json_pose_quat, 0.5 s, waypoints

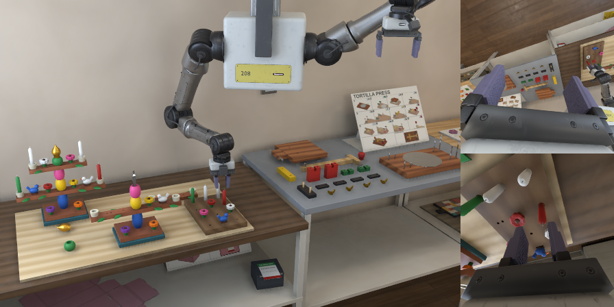R 159 -150 130, 1 0 -100, -29 96 0, 34. L 405 414 719, 0 0 -100, 0 -100 0, 94. Base. Camera 1999 90 1037, -92 -10 -39, -11 99 0
{"right": {"position": [0.159, -0.150, 0.130], "rotation": [0.004, -0.144, 0.990, -0.001], "gripper": 0.034}, "left": {"position": [0.405, 0.414, 0.719], "rotation": [0.000, -1.000, 0.000, 0.000], "gripper": 0.094}, "base": [0.000, 0.000, 0.000]}

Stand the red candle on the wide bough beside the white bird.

{"right": {"position": [0.152, -0.142, 0.126], "rotation": [0.000, -0.171, 0.985, -0.001]}}
